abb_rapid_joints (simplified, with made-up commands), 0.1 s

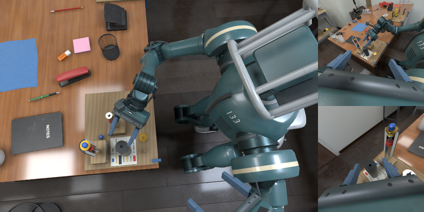R joints 56 16 -44 117 -132 82 19, 473 51 175, 50 65 -58, 79 -61 0, 65. L joints 37 79 38 130 -48 89 -11, 247 248 378, 53 -68 -51, -85 -39 -36, 110. Torso joints 251. Base. Camera 371 208 952, -5 -31 -95, -99 13 1
T_ROB_R: MoveAbsJ [56.2,16.1,-44.3,116.8,-132.1,81.8,19.2], v10, fine, tool0;
T_ROB_R: g_MoveTo 64.8;
T_ROB_L: MoveAbsJ [37.0,79.1,37.6,130.2,-47.6,89.0,-11.4], v10, fine, tool0;
T_ROB_L: g_MoveTo 110.0;
Set_torso [250.8];
Set_base [0.0,0.0,0.0];

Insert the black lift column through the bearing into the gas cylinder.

T_ROB_R: MoveAbsJ [53.4,15.8,-46.7,116.7,-135.5,78.9,19.0], v200, fine, tool0;
T_ROB_L: MoveAbsJ [37.0,79.0,37.6,130.3,-47.6,89.0,-11.4], v10, fine, tool0;
Set_base [-0.1,0.1,0.0];
